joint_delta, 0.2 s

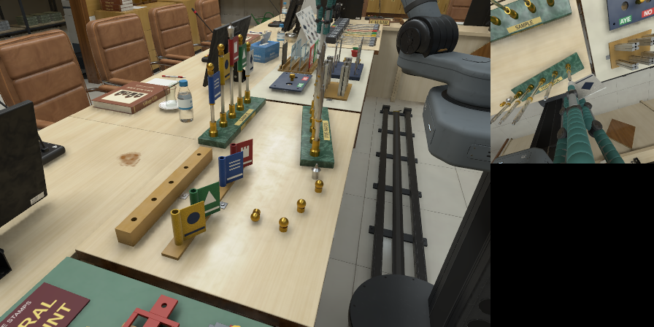R joints 34 10 29 64 -34 106 -103, 479 -370 329, -1 1 -100, 43 -90 -1, 17. Torso joints 772. Base. Camera 295 873 535, 30 -80 -52, -94 -35 0

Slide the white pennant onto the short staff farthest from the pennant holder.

R495501505504500491509496
